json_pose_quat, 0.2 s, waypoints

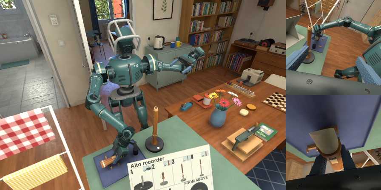R 594 -273 61, 8 -55 -83, 99 14 0, 31. L 365 276 471, 15 -92 -37, -98 -20 10, 110. Base. Camera 1163 -295 908, -77 30 -57, 38 93 -2
{"right": {"position": [0.594, -0.273, 0.061], "rotation": [0.222, 0.626, 0.723, -0.191], "gripper": 0.031}, "left": {"position": [0.365, 0.276, 0.471], "rotation": [0.386, 0.658, -0.503, 0.406], "gripper": 0.110}, "base": [0.000, 0.000, 0.000]}

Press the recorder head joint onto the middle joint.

{"right": {"position": [0.594, -0.273, 0.075], "rotation": [0.221, 0.626, 0.723, -0.192], "gripper": 0.000}}
